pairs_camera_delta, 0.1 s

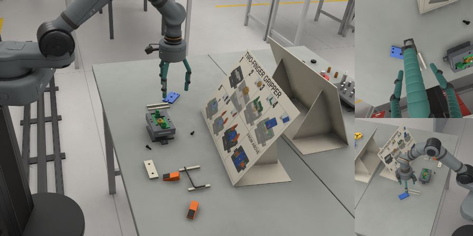R -24 -115 1393, -4 82 57, 58 49 -65, 104. Base. Camera 777, 6 -82 -57

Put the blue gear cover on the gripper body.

position x=+10 y=-4 z=+35 rotation rx=-0.8 ry=+18.7 rz=+12.4 | base forward=+0 left=+0 turn_left=+0.0
